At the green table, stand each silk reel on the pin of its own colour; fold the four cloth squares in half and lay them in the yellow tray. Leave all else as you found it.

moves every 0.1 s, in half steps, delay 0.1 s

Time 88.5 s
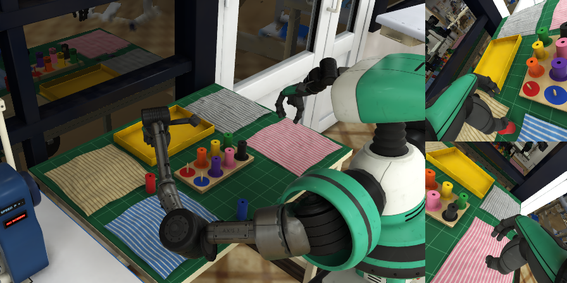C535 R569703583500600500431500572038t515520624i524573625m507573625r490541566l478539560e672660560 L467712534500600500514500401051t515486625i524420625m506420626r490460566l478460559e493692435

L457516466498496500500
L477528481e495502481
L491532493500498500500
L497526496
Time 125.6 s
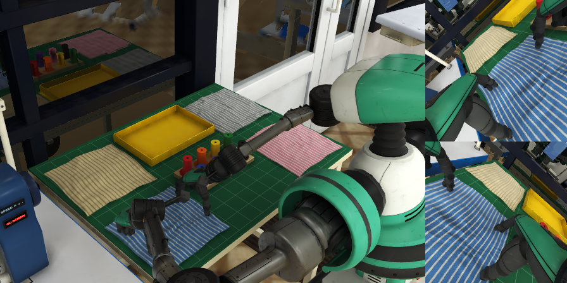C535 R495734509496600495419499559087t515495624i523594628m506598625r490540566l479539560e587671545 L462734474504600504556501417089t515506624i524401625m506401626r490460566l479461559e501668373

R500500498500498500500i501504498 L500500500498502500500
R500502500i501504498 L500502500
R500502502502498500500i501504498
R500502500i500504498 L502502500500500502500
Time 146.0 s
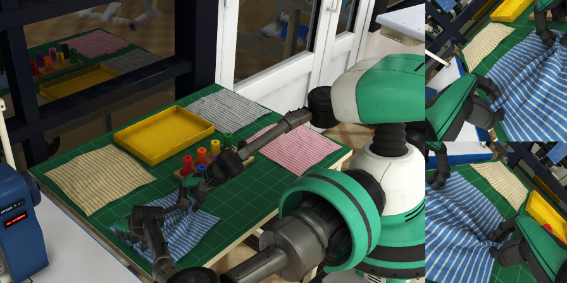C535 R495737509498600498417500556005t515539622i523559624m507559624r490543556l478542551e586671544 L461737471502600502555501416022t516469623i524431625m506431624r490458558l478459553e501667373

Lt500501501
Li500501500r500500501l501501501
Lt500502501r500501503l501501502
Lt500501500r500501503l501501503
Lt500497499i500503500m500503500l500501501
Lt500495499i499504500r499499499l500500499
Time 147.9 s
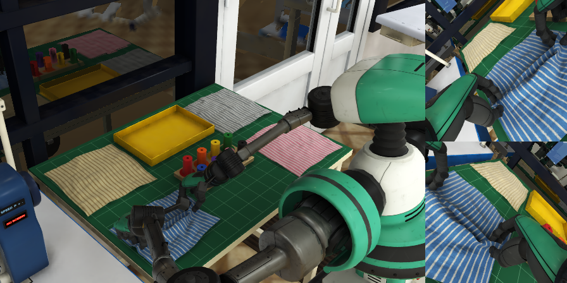C535 R495737509498600498417500556005t515539622i523559624m507559624r490543556l478542551e586671544 L461737472502600503555501416010t516462622i523436625m507438624r490457556l478458551e501667373

Li500504499m499502499
Rt501503499i499498500m500499500 Lt500497499i500504499m499503499
Rt501509497i499495499m499496499r500500501l501499501 Lt500491497i499507498m499506498
Rt502514495i499492498m499493498 Lt501487495i498509497m500507497
Rt502514494i499492497r499500500 Li499508498m500507498
Rm500493497 Lt501490496
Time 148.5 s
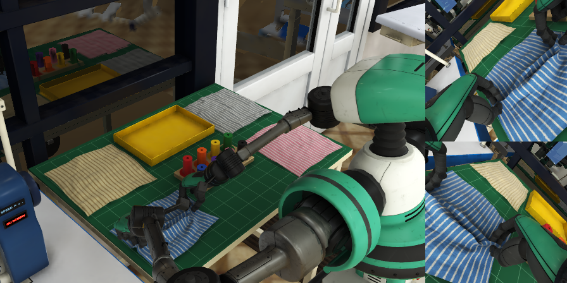C535 R495737509498600498417500556001t516541622i523557624m506558624r490543557l478541552e586671544 L461737471502600502555501416000t517456621i523442624m506441623r490457556l478458551e501667373

Rt502514495i499493498l500501499 Lm500506498
Rr500500499 Lt501489496i499506498m500507497
hold
Rt501515494i498492497m499492497 Lt500488495
Ri498491497 Li499507498
Lm499507497
Rm500491496 L500500500
R500498500 L500496500m500507497
R500492500t502516494 L498492500
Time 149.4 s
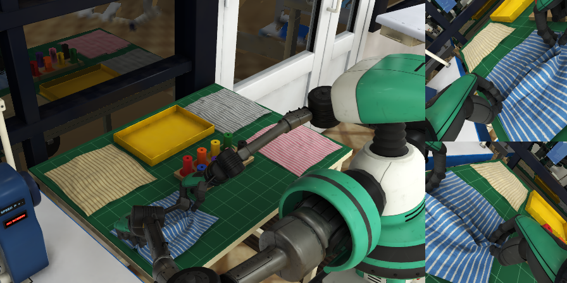C535 R495736509498600498417500556000t516542622i523556625m506558624r490543556l478542551e586671544 L461737471502600502555501416000t517456621i523443624m505443623r490457556l478458551e501667373

R500486500 L498486500
R500482500 L500482500
R502480500i499490496 L500478500
R502478500 L500478500m499507498
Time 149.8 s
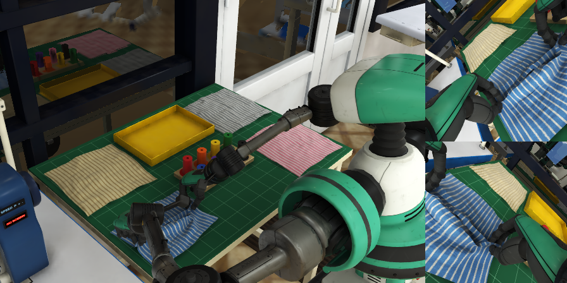C535 R495734509498600498417500556000t516542623i523556625m506557624r490543556l478542551e586670544 L461735471502600502555501416000t517456621i523443624m506443623r490457556l478458551e501665373

R500476500 L500478500
R500478500 L500478500t500487495i499507497
R500482500t501516493m500491496 L500480500i499508497
R500484500 L500484500
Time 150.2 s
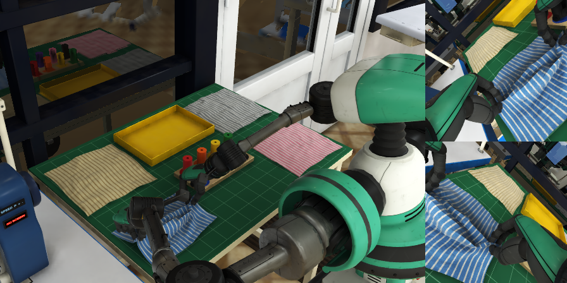C535 R495729509498600498417500556000t516542623i524556625m506557625r490543556l478542551e586668544 L461730471502600502555501416000t517456622i523443624m505444624r490457556l478458551e501662372

R500488502 L500488500m500507497
R500492502 L502492500t500487494
R500496500
hold
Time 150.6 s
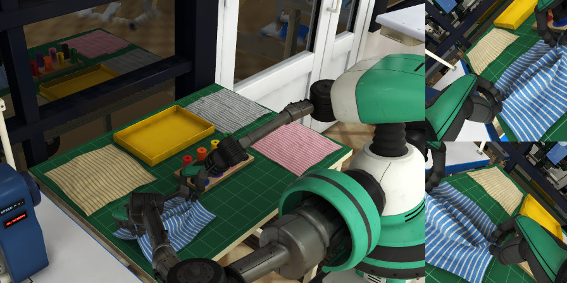C535 R495727509498600498417500556000t516542623i525556625m507557625r490543556l478542551e586667545 L461727471502600502555501416000t517456622i524443624m505444624r490457556l478458551e501660372

hold
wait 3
Le500514498
L500498502
hold
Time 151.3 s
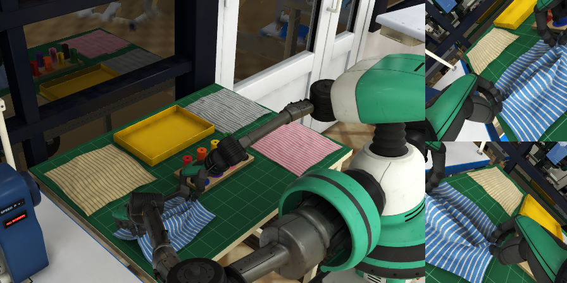C535 R495727509498600498417500556000t516542623i525556625m507557625r490543556l478542551e586666545 L461727471502600502555500417000t517456622i524443624m505444624r490457556l478458551e502661372

hold
hold
hold
Re500498500 L502500502500502500500e500510500
Le500510502
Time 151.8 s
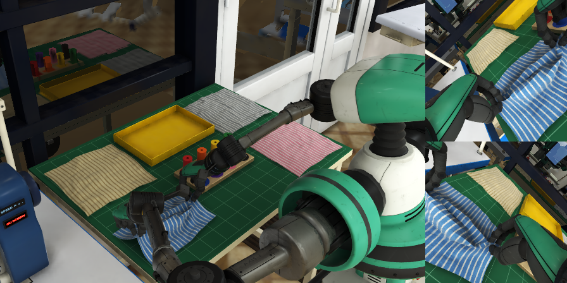C535 R495727509498600498417500556000t516542623i525556625m507557625r490543556l478542551e586666545 L461727471502600502555501417000t517456622i524443624m505444624r490457556l478458551e502663372

L500496502
hold
hold
L500498500
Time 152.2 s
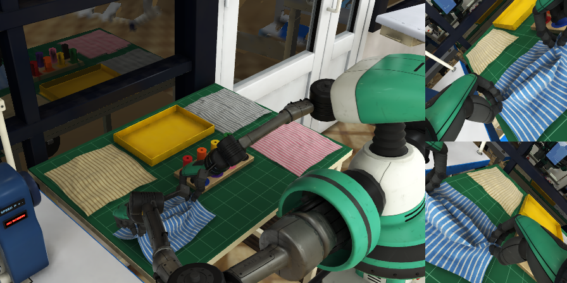C535 R495727509498600498417500556000t516542623i525556625m507557625r490543556l478542551e586666545 L461727471502600503555501416000t517455622i524443624m505444624r490457556l478458551e502663372

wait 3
R500492500 L500494502
R500486502 L500486502
R503478504 L500478502498500502500
R503470504 L500470502
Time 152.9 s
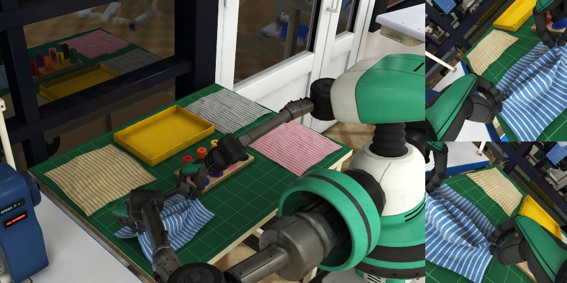C535 R495725509498600498417500556000t516542623i525556625m507557625r490543556l478542551e586666545 L461725472502600502555501416000t517455622i524443624m505444624r490457556l478458551e502663372

R503460504 L503460504500500500500
R503454506 L503454506
R503450506 L501448506
R501448508 L501446508
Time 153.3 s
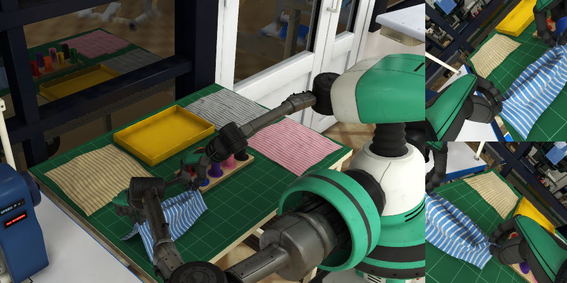C535 R495716510498600498417500556000t516542623i525556625m507557625r490543556l478542551e587662546 L461717473502600502555501416000t517455622i524443624m505444624r490457556l478458551e502662372

R501446510 L501446510
R504446514502500502500 L504446512500500502500
R504448516 L504448514
R504448516 L504448516502500502500
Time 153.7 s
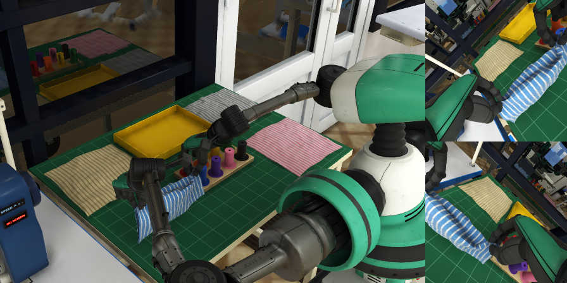C535 R496704513497600499417498556000t516542623i525556625m507557625r490543556l478542551e589655547 L462704475501600502555501416000t517455622i524443624m505444624r490457556l478458551e500663374

R505450518502500502500 L503450518502500502500
R505448519 L503448520502500502500
R505452521502500502500 L505450521502500502500
R505452523503500504500 L505454523503500504500
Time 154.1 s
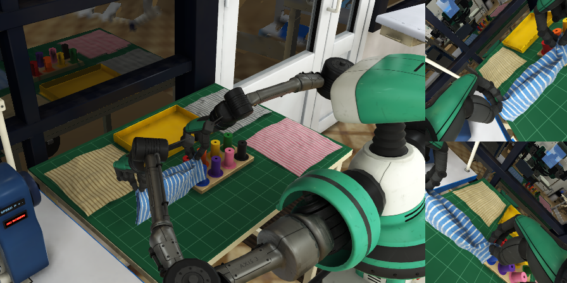C535 R497694516496600500417497556000t516542623i525556625m507557625r490543556l478542551e591652548 L463694479500600504555503416000t517455622i524443624m505444624r490457556l478458551e498666377

R506460527503500504500 L506460527503500504500
R507466531503500504500 L509468531503500504500
R510476537503500504500 L510476537503500504500
R510482541503500504500 L510482543503502504500
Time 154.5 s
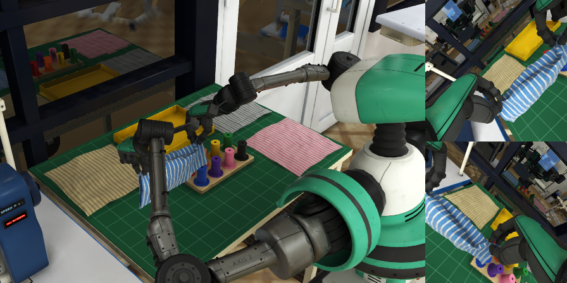C535 R498686524493600502417493556000t516542623i525556625m507557625r490543556l478542551e596648552 L464686486497600506555507417000t517455622i524443624m505444624r490457556l478458551e493671386

R511490549505500503500 L511490547503502504500
R512496553 L512496551503500504500
R514498553503500504500 L512500553505500503500
R514498551503502504500 L514500553505500505500
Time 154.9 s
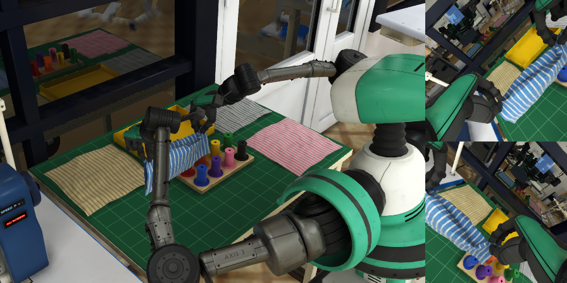C535 R500684533491600504417490556000t516542623i525556625m507557625r490543556l478542551e601648555 L466684496495600508554509416000t517455622i524443624m505444624r490457556l478458551e490674394

R514500551505502503500 L514498553
R512498553505500503500 L514498551505500503500
R512498553505500503500 L512500551505500503500
R514498553503500504500 L514500553505500505500
